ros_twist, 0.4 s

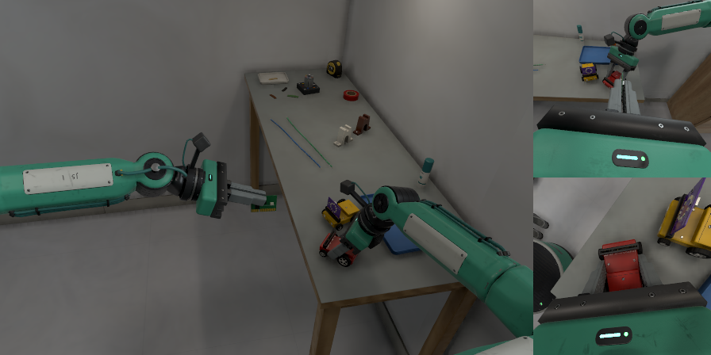R 566 -518 24, 32 35 -88, 74 -68 0, 52. L 556 -321 215, -6 -94 -35, -99 9 -6, 4. Camera -18 -222 734, 77 -15 -63, -18 -98 2

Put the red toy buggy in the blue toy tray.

right_twist: {linear: {x: 0.015, y: 0.031, z: 0.131}, angular: {x: -0.01, y: 0.02, z: -0.38}}
right_gripper: {position: 0.042}
left_twist: {linear: {x: 0.014, y: -0.007, z: -0.001}, angular: {x: 0.00, y: 0.00, z: 0.04}}
left_gripper: {position: 0.000}
